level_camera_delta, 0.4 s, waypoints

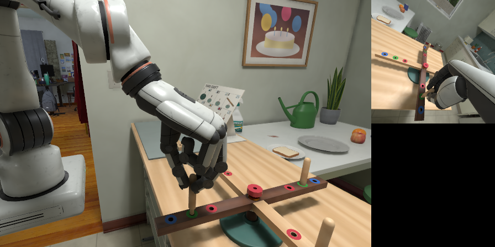R 14 208 326, 0 100 -1, 100 0 -3, 3, tips 21 53 176, 34 79 178, 9 75 178, -15 61 79, -31 59 72. Base. Camera 367, 0 28 96, 100 -1 0

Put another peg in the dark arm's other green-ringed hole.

R497517498501500495497t502508498i498491497m500499500r500500500l501500500 B500500500
